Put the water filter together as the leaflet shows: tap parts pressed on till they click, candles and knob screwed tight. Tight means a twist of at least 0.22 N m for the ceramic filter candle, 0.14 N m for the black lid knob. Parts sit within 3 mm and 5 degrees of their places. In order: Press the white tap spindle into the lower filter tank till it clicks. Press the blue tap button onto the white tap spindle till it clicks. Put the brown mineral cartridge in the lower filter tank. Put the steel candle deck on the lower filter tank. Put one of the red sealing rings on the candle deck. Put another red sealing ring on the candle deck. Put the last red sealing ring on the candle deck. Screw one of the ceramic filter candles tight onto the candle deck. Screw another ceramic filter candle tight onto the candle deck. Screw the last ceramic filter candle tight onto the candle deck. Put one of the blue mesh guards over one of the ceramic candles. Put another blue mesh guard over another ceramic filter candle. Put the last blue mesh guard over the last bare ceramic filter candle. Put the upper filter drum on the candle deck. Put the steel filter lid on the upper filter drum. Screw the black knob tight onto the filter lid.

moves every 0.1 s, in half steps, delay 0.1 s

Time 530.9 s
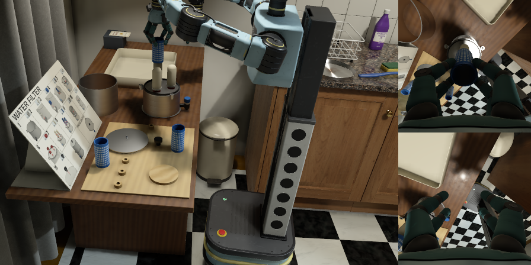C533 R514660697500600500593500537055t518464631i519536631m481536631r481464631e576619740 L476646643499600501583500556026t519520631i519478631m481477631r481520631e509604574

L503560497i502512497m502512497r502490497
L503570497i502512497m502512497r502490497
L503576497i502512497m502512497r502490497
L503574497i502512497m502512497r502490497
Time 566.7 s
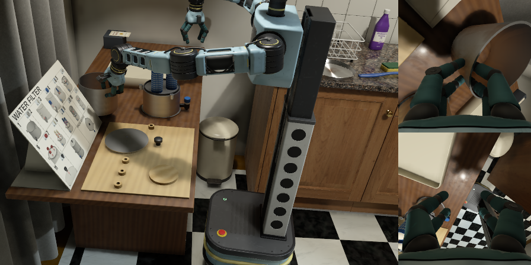C533 R514660697500600500593500537055t518464631i519536631m481536631r481464631e576619740 L429694618469590529434457562000t518507630i519494630m481494630r481507631e505630554

L504422498502502501500e495458490
L507406498500504500500
L511398496500506500500
L515396497500508500500
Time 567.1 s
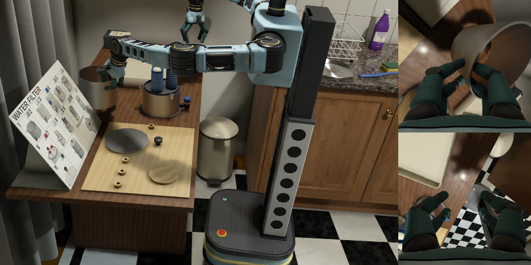C533 R514660697500600500593500537055t518464631i519536631m481536631r481464631e576618740 L429684618469590529434457562000t518507630i519494630m481494630r481507631e504625552

L519398496498512499500
L524400497498516499500
L531400495496522499500
L538398495496526499500
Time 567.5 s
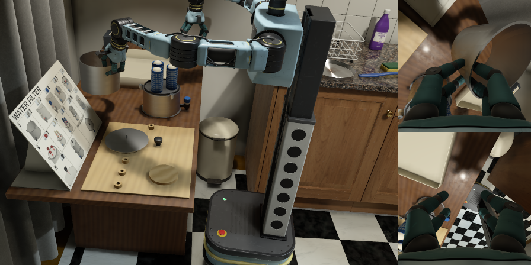C533 R514660697500600500593500537055t518464631i519536631m481536631r481464631e576618740 L431670618471591530437459565000t518507630i519494630m481494630r481507631e504617550

L549398495496534499500
L556398495494538498500
L565404495494544498500
L568412494495546496500
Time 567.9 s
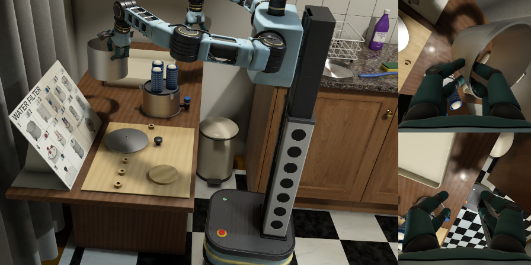C533 R514660697500600500593500537055t518464631i519536631m481536631r481464631e576618740 L439652618477592531449462577000t518507630i519494630m481495630r481507631e505610546

L569424496498548496500i500537469r500459463
L569434496498550496500
L569442496500550497500
L569446493500550497500
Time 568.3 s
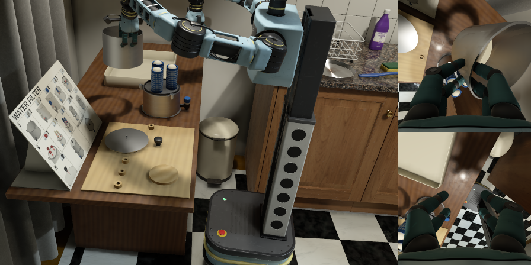C533 R514660697500600500593500537055t518464631i519536631m481536631r481464631e576618740 L450639617488594533471465589000t518507630i519495630m481495630r481507631e507605543

L570452494503550497500
L570458494504550498500
L569466493504548498500
L568478494507548498500
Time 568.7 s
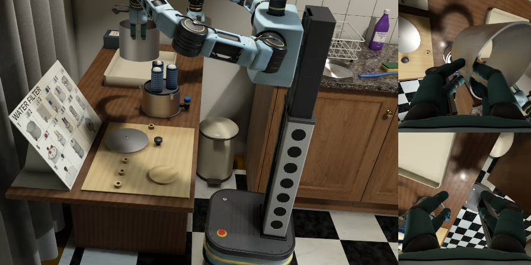C533 R514660697500600500593500537055t518464631i519536631m481536631r481464631e576618740 L461631617498594535496465594000t518507630i519495630m481495630r481507631e508603540

L568498494507546498500
L562522495508544496500
L546540495507534498500
L529548496
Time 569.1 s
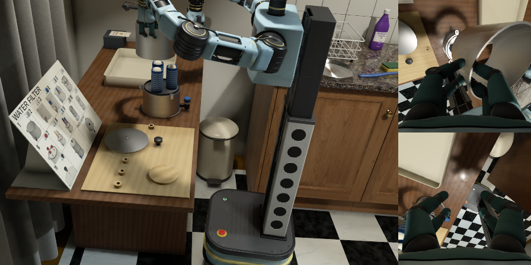C533 R514660697500600500593500537055t518464631i519536631m481536631r481464631e576618740 L472630616508593537520463590000t518507630i519495630m481495630r481507631e508605536

L515538497504510498500
hold
hold
hold
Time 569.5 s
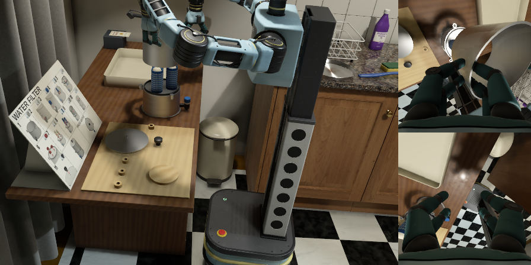C533 R514660697500600500593500537055t518464631i519536631m481536631r481464631e576618740 L475636616512592537528461588000t518507630i519495630m481495630r481507631e508609534

hold
Lt502472480i499536469m499536469r499459462
Li499536470m499536469r499459462
hold
L501500498
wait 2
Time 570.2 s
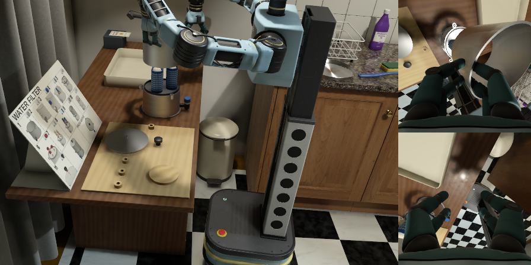C533 R514660697500600500593500537055t518464631i519536631m481536631r481464631e576618740 L475637616512592537528461587000t518507630i519495630m481495630r481507631e508609534

L503498497
Li499536470m499536470r499458462
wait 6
L503514497
L503530497500500500500
L502550494i499536470m499536470r499458461
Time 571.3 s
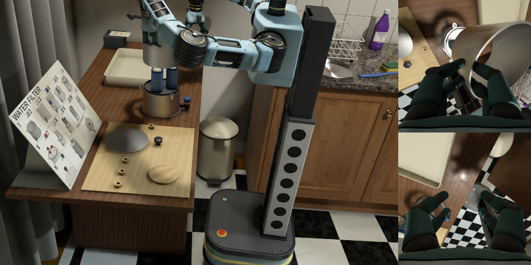C533 R514660697500600500593500537055t518464631i519536631m481536631r481464631e576618740 L475637616512592537528461587000t518507630i519495630m481495630r481507631e508609533

L501560493i499536470m499536470r499458461
L499568492506500500500i499536470m499536470r499458461e503526484
L501572490i499536470m499536470r499458461e504528483
L501568490508500499500i499536470m499536470r499458461
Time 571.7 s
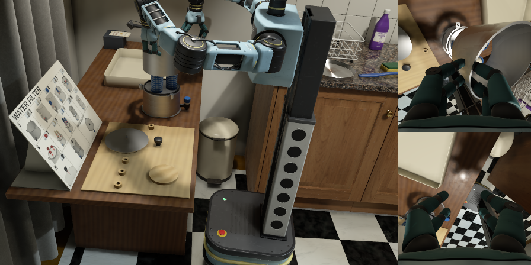C533 R514660697500600500593500537055t518464631i519536631m481536631r481464631e576618740 L475647615512592537528461588000t518507630i519495630m481495630r481507631e509613532

L502558488510500498500i499536470m499536470r499458461
L500548487511500496500i499536470m499536470r499458461
L499542486511500496500i499536471m499536470r499458461
L499540486513500498500i499536471m499536470r499458461
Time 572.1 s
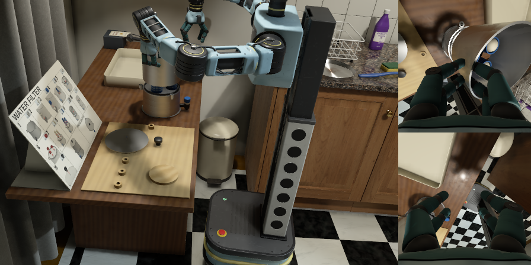C533 R514660697500600500593500537055t518464631i519536631m481536631r481464631e576619740 L475658614513590541528457586000t518507630i519495630m481495630r481507631e510618528

L499536486513500498500i499536471m499536470r499458461
L501524490510500498500i499536471m499536470r499458461
L501510493i499536471m499536470r499458461
Li499536471m499536470r499458461
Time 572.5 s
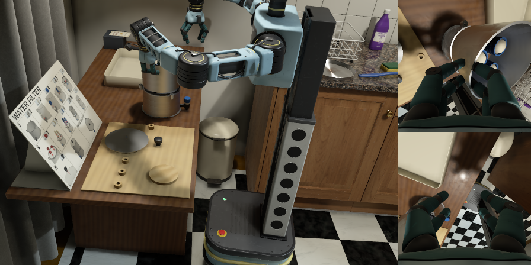C533 R514660697500600500593500537055t518464631i519536631m481536631r481464631e576619740 L474664612515588546527452583000t518507630i519495630m481495630r481507631e511623525

Li499536471m499536471r499458461
Li499536471m499536471r499458461
Li499536471m499536471r499458461
Li499536471m499536471r499458461
Li499536471m499536470r499458460
Li499536471m499536470r499458460
Li499536471m499536470r499458460
Li499536471m499536470r499458460
L504500498i499536471m499536470r499458460
L504504498i499536471m499536470r499458460
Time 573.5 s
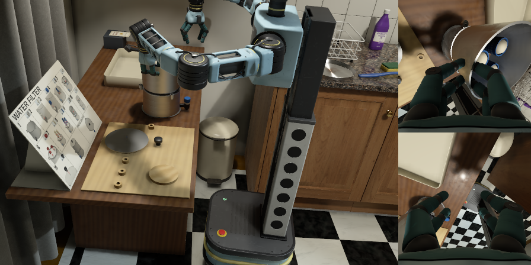C533 R514660697500600500593500537055t518464631i519536631m481536631r481464631e576619740 L474665612515587546527451583000t518507630i519495630m481495630r481507631e511623525

L504506498i499536471m499536470r499458460
L503508500i498536471m499536471r499458460
L503506500i498536471m498536471r499458460
L505504507i498536471m498536471r499458460
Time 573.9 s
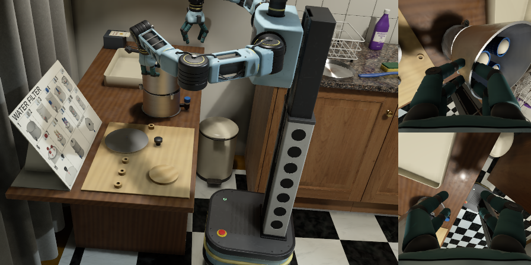C533 R514660697500600500593500537055t518464631i519536631m481536631r481464631e576619740 L474666612515587547527451583000t518507630i519495630m481495630r481507631e511624525

L505502510500500500500i498536471m498536471r499458460
L507500511496500502500i498536472m498536471r499458460
L505500510492500504500i498536472m498536471r499458460
L506500508490500502500i498536472m498536471r499458460
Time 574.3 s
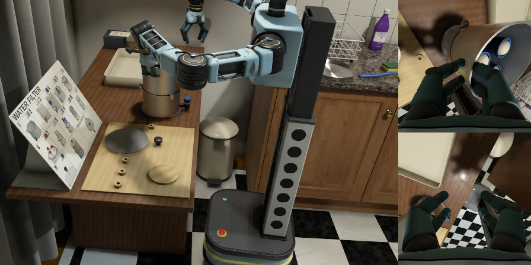C533 R514660697500600500593500537055t518464631i519536631m481536631r481464631e576619740 L475667613515588545527452584000t518507630i519495630m481495630r481507631e511624526

L505500507492500504500i498536472m498536471r499458460
L505498504494500500500i498536472m498536471r499458460
L504498501496500502500i498536471m498536471r499458459
L504498501496500502500i498536471m498536471r499458459
